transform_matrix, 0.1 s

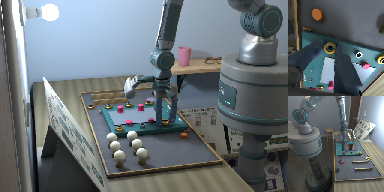R 468 58 53, -1 1 -100, 100 -6 -1, 34. Base. Camera 948 1399 663, -28 -90 -34, -96 29 1
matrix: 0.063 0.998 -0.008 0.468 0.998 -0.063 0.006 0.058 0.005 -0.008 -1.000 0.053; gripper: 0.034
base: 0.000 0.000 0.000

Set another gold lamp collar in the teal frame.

matrix: 0.063 0.997 0.043 0.467 0.998 -0.063 0.004 0.058 0.006 0.042 -0.999 0.050; gripper: 0.026
